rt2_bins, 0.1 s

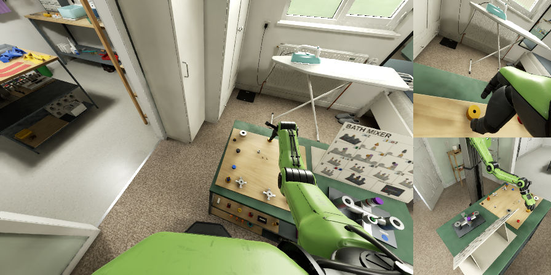R 679 -357 57, 6 9 -99, 81 -59 0, 28, tips 15 17 124, 15 77 125, 6 43 74, -10 40 65. Base. Camera 125 6 734, 60 5 -80, 9 -100 0

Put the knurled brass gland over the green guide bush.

0 128 128 128 128 128 128 187 128 130 128 128 126 128 128 128 128 128 128 128 128 128 128
